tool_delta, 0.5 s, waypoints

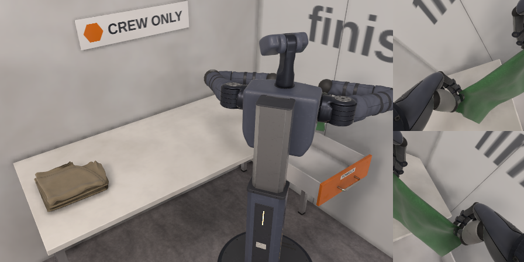R 635 870 1683, 7 98 19, 34 -21 92, 2, tips 14 41 123, 22 58 126, 3 57 125, -13 53 123, -27 52 109. L 440 869 1771, 10 98 19, -45 21 -87, 0, tips 21 -47 121, 20 -63 127, 5 -55 124, -12 -52 122, -28 -54 109. Base. Camera 1877, -2 51 86, 100 4 0

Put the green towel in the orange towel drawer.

R500500500499500499498t508540476i497475488m502486493r500499499l500500500 L499501500t501467478i499531486m500510495r499499500l500500500 B500500359
